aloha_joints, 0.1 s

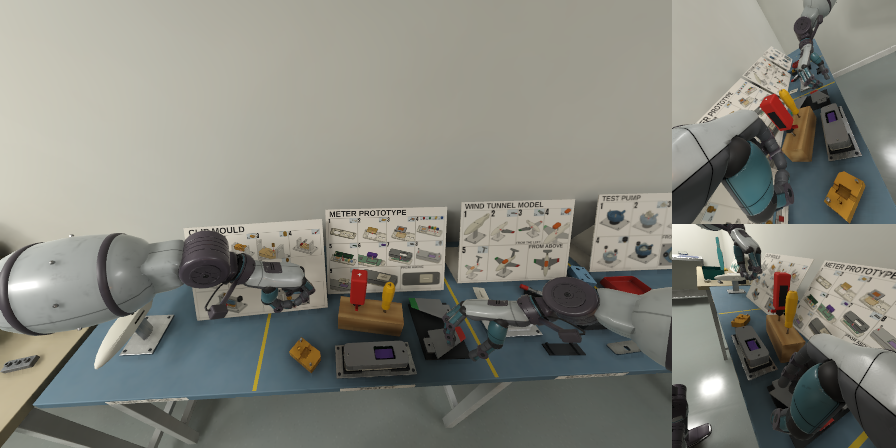R joints 64 90 -86 120 121 -37 -36, 389 -342 87, -30 30 -91, 71 71 0, 34, tips 21 31 153, 30 85 154, 6 86 154. L joints 84 64 -91 132 73 -40 2, 471 92 173, 4 -11 -99, -38 92 -11, 0, tips 24 -46 134, 28 -68 136, 9 -54 84. Torso joints 555. Base. Camera 133 -3 688, 79 -3 -61, -4 -100 0
[1.472, 1.117, -1.591, 2.304, 1.274, -0.694, 0.043, 0.00, 0.024, -0.046, 0.134, 0.028, -0.068, 0.136, 0.009, -0.054, 0.084, 1.118, 1.576, -1.495, 2.091, 2.119, -0.649, -0.625, 0.29, 0.021, 0.031, 0.153, 0.030, 0.085, 0.154, 0.006, 0.086, 0.154, 0.555, 0.000, 0.000, 0.000]

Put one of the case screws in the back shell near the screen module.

[1.396, 1.042, -1.593, 2.342, 1.066, -0.710, 0.220, 0.00, 0.025, -0.049, 0.132, 0.028, -0.064, 0.134, 0.009, -0.054, 0.084, 1.118, 1.576, -1.494, 2.090, 2.120, -0.649, -0.627, 0.29, 0.021, 0.031, 0.153, 0.030, 0.085, 0.154, 0.006, 0.086, 0.154, 0.555, 0.000, 0.000, 0.000]
